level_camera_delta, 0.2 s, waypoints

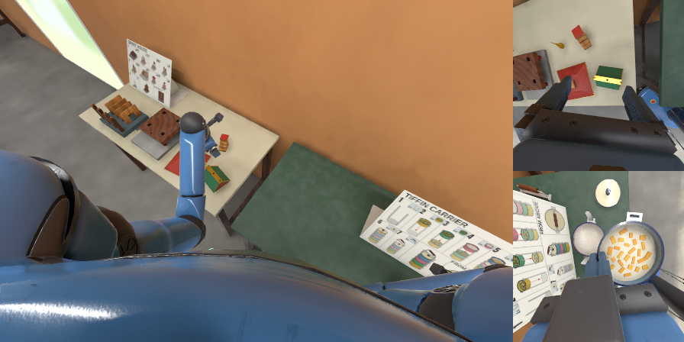R 567 664 -54, 30 93 -21, -51 -3 -86, 5. L -194 671 500, 0 93 36, 58 29 -76, 94. Base. Camera 965, 0 87 49, 100 0 0

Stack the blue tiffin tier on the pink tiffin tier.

R502501494499503500495 L499500500 B500500500
